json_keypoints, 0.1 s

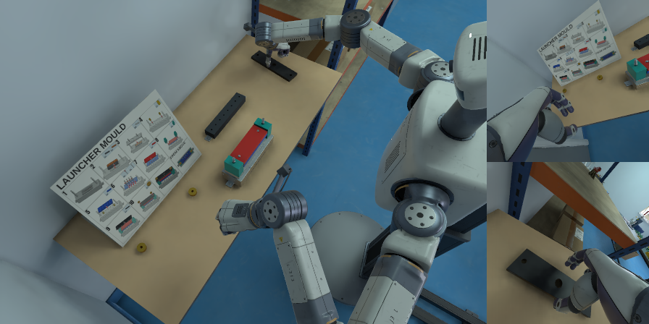R 617 -501 43, 0 0 -100, -34 -94 0, 70, tips 15 4 125, 24 89 126, 7 89 126, -10 40 66, -21 40 59. L 449 319 243, -1 0 -100, -100 -9 1, 23, tips 14 -28 125, 24 -65 125, 6 -66 126, -10 -40 66, -22 -39 60. Base. Camera 324 591 1045, 19 -48 -86, -93 -37 0
{"right": {"points": [616.8, -501.6, 163.1, 631.9, -459.2, 43.2, 601.2, -543.4, 43.0], "thumb": [14.9, 4.5, 124.5], "index": [23.9, 88.8, 125.7], "middle": [6.7, 89.4, 125.7], "ring": [-10.2, 40.0, 66.1], "little": [-21.3, 39.5, 59.4]}, "left": {"points": [450.3, 319.2, 363.5, 428.2, 317.5, 243.6, 470.7, 321.3, 243.3], "thumb": [14.5, -27.8, 124.6], "index": [23.7, -65.0, 125.0], "middle": [5.9, -65.9, 125.7], "ring": [-10.0, -39.9, 66.0], "little": [-21.5, -39.1, 59.5]}, "base": [0.0, 0.0, 0.000]}

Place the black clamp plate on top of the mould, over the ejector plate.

{"right": {"points": [616.8, -501.6, 160.1, 632.0, -459.0, 40.2, 601.2, -543.6, 40.0], "thumb": [14.9, 4.2, 124.5], "index": [23.9, 89.0, 125.7], "middle": [6.7, 89.6, 125.8], "ring": [-10.3, 39.9, 66.0], "little": [-21.0, 39.6, 59.5]}, "left": {"points": [450.7, 319.5, 363.3, 428.4, 317.8, 243.4, 471.1, 321.6, 243.1], "thumb": [14.6, -27.3, 123.8], "index": [23.8, -65.0, 125.0], "middle": [5.9, -66.3, 124.9], "ring": [-10.0, -39.9, 65.8], "little": [-21.1, -39.2, 58.9]}, "base": [0.1, 0.0, 0.000]}
